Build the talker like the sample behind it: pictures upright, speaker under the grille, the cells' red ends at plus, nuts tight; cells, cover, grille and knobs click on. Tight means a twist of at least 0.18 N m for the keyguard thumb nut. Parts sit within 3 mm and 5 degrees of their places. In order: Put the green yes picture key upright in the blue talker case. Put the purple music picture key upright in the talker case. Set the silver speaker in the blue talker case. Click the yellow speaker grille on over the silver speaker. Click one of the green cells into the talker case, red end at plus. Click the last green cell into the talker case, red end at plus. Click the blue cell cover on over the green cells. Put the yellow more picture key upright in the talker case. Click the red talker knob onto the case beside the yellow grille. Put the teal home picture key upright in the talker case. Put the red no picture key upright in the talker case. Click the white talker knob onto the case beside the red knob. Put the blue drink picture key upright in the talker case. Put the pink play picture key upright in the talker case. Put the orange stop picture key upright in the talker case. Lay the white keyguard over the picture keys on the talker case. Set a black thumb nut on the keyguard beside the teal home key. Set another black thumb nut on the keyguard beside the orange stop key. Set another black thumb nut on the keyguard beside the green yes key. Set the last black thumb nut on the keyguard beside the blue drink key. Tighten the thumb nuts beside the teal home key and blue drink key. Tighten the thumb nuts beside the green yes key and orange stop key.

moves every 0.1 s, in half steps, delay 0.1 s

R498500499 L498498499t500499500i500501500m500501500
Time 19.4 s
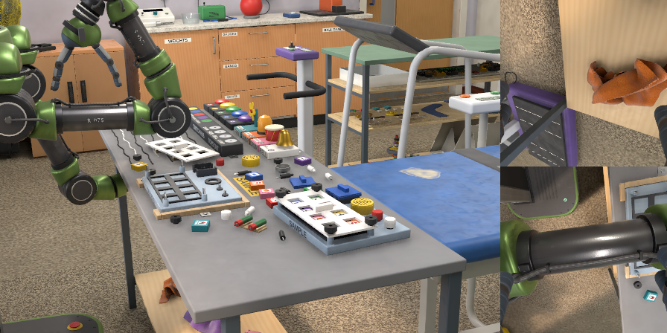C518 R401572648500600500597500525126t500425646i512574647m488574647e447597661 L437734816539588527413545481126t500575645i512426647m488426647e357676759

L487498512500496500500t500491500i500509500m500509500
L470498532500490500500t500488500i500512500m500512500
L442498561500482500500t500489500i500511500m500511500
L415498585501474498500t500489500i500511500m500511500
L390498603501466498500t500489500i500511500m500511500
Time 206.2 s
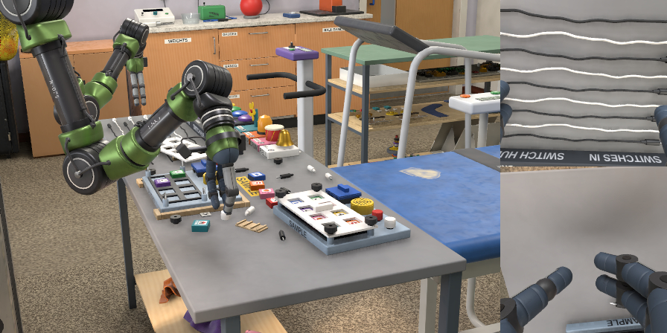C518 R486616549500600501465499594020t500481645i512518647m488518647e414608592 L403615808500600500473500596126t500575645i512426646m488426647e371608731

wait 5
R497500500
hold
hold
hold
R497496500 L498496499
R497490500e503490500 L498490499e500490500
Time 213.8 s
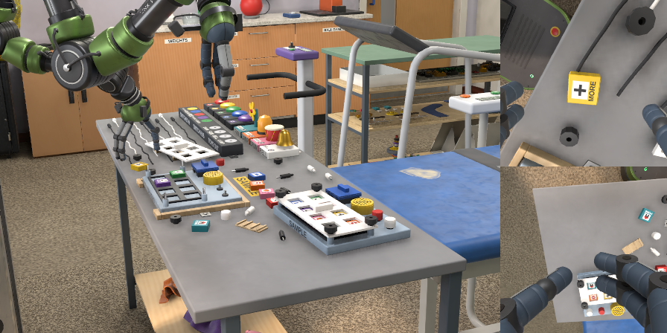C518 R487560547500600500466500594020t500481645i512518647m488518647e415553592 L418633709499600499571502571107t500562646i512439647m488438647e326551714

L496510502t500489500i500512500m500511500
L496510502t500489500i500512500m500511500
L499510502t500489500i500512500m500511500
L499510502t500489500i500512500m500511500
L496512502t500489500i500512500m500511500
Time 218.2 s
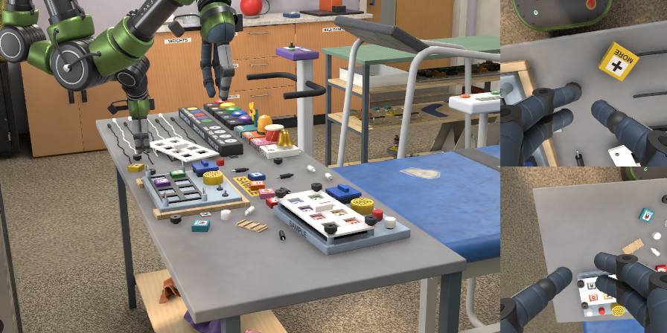C518 R487560547500600500466500594020t500481645i512518647m488518647e415553592 L424628699504600496491504600014t500515645i512485647m488484647e343555713

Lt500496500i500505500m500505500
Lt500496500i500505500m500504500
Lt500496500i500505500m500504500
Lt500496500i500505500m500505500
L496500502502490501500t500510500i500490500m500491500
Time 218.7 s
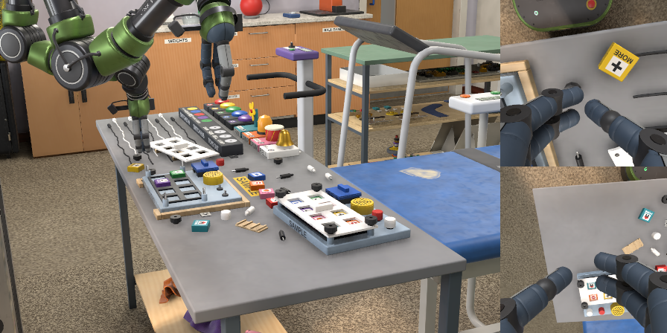C518 R487560547500600500466500594020t500481645i512518647m488518647e415553592 L424628699504600496491504600001t500509645i512492647m488490646e344555713

L492500506505474504500t500520500i500480500m500482500
L486500509503448503500t500521500i500478500m500480500
L483502514497424497500m500486500
L483502514489408488500
L484502515484400478500
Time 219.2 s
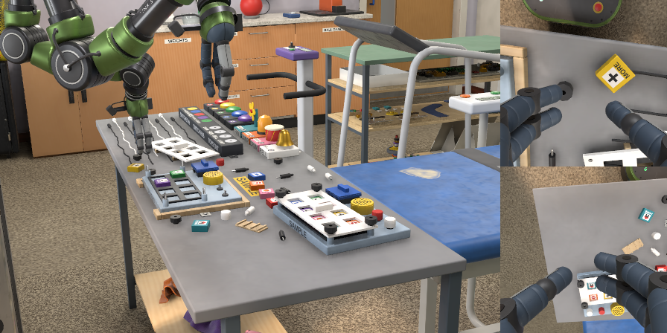C518 R487560547500600500466500594020t500481645i512518647m488518647e415553592 L422628700504600498465503594039t500529645i512473647m488473647e346556712

L487502512483396474500
L488502511481394479500
L492502509482394484500
L495502509484394491500
L496502507484392497500
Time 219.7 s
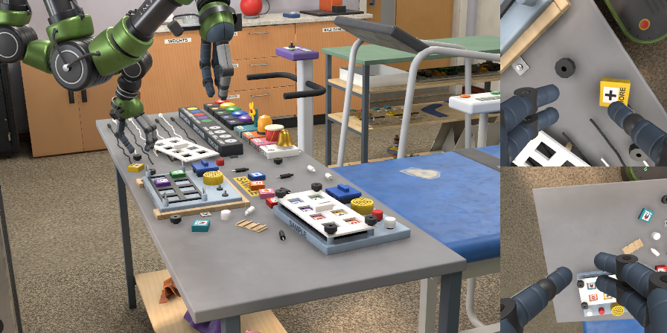C518 R486560547500600500466500594020t500481645i512518647m488518647e415553592 L420629703524597496408524532044t500531645i512470647m488470647e339555710

L493500508483392504500
L488500508484392510500
L482500508483394517500
L481502510485396524500
L482502511485398527500
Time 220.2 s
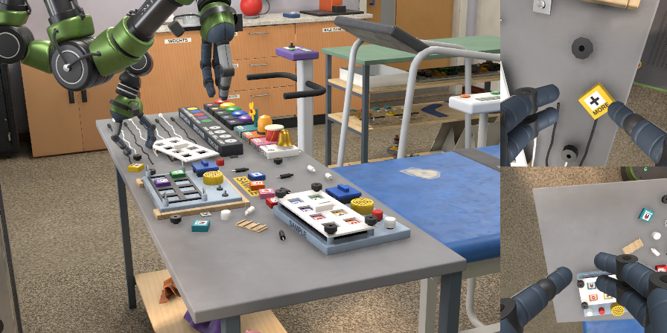C518 R487560547500600500466500594020t500481645i512518647m488518647e415553592 L418629704518598502414517452044t500531645i512470647m488470647e339554707

L484504512488402526500
L487504512491410519500
L491512511495430512500
L492522506499456504500
L495524503
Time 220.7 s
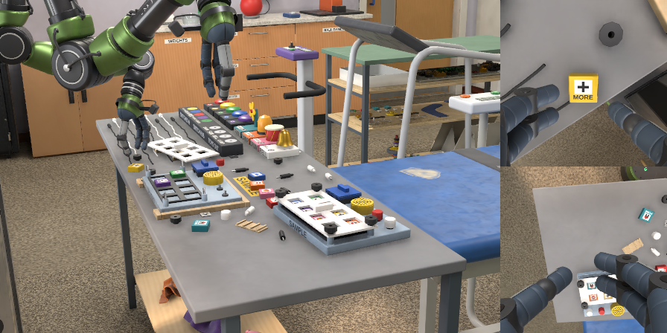C518 R487560547500600500466500594020t500481645i512518647m488518647e415553592 L416631707501600501462501408044t500531645i512470647m488470647e340555704

L496514502501494498500
hold
L499500502
L499500502500500500500
hold
L499504502
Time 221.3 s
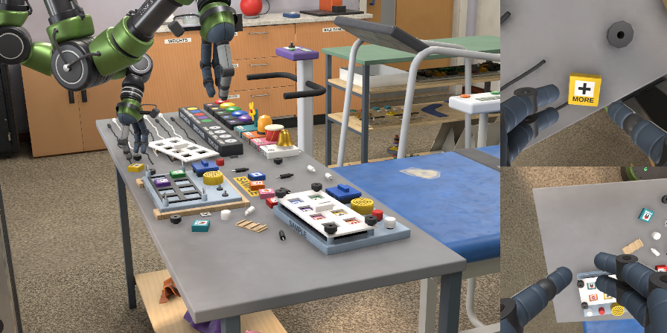C518 R487560547500600500466500594020t500481645i512518647m488518647e415553592 L415633707500600502467502406044t500531645i512470647m488470647e340555704

L500514500
L500524500
L498530499
L497532500
L497530500
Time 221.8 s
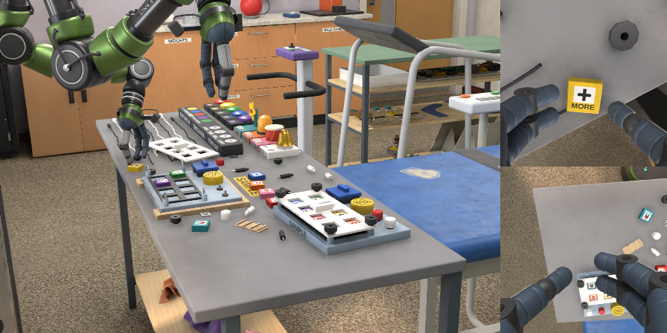C518 R486560547500600500466500594020t500481645i512518647m488518647e415553592 L416637707500600502467502406044t500531645i512470647m488470647e341555704

L499526502
L499520502
L499512502
hold
hold
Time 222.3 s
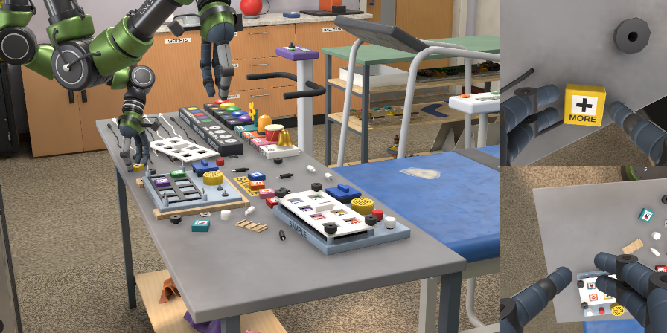C518 R486560547500600500466500594020t500481645i512518647m488518647e415553592 L416642707500600502467502406044t500531645i512470647m488470647e343555704

hold
L498502499t500495500i500506500m500505500
L498504499
Lt500495500m500505500
L497502500t500495500i500506500m500505500
Lt500498500i500506500m500505500
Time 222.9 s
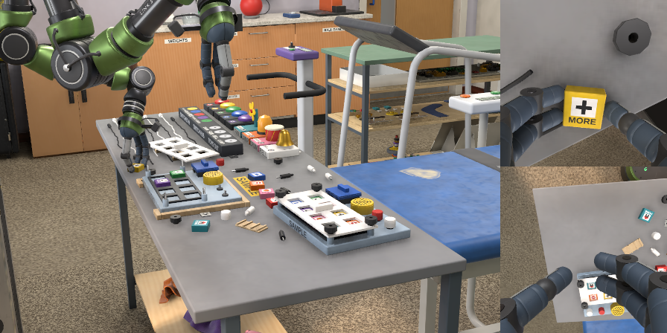C518 R486560547500600500466500594020t500481645i512518647m488518647e415553592 L416643707500600502467502406033t500526646i512476647m488475647e343555704

Li500502500m500501500
Lt500495499i500503499m500503499
Lt500491497i500505497m500505498
Lt500491497i500506498m500506498
Lt500490497i500508498m500507498
Lt500491498
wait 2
L499498502
L499494502
